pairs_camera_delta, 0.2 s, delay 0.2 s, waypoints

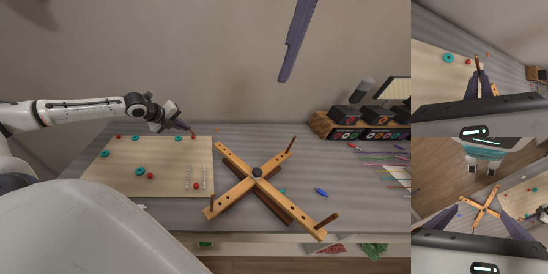R 170 -65 161, 0 76 64, -81 -37 44, 128. L -89 -46 643, 49 20 85, 73 -63 -27, 8. Base. Head 36 40. Camera 528, 0 -76 -64

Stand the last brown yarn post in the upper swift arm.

L: position x=+42 y=+7 z=-13 rotation rx=+12.3 ry=+2.3 rz=+12.6 grip=-8 | base forward=+0 left=+0 turn_left=+0.1 | head pan=+0.4 tilt=+0.0
